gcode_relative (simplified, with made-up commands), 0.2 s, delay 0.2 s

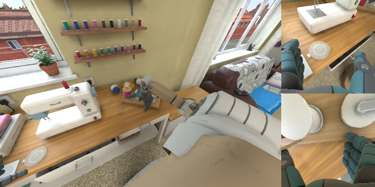R 483 -480 67, 19 -1 -98, -92 -36 -18, 156, tips 0 -124 161, 43 60 185, 14 60 185, -14 60 185, -43 60 185. L 603 338 109, 39 -73 -56, -82 -56 16, 156, tips 0 97 180, 43 -93 183, 14 -93 183, -14 -93 183, -43 -93 183. Camera 73 -55 700, 53 -53 -66, -71 -71 0

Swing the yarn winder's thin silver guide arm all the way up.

T1 G91 G1 X-9.0 Y-3.7 Z34.5 A-0.2 B0.8 C-3.5 S153.5
T1 M100 (thumb) 0.0 1.4 0.4
T1 M100 (index) 0.0 0.4 -1.7
T1 M100 (middle) 0.0 0.4 -1.7
T1 M100 (ring) 0.0 0.4 -1.7
T1 M100 (little) 0.0 0.4 -1.7
T2 G91 G1 X-0.8 Y-0.5 Z0.7
